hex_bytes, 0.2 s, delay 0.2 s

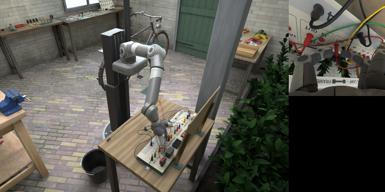R 154 977 837, 42 91 -5, 18 -3 98, 21, tips 0 -22 158, 30 124 158, 0 22 160, -30 125 157. Base. Camera 1039, 0 59 81, 100 -1 0

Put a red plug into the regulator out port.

7F67FF7FA7F89A3787E00800800800800800800800800800800800800800800800
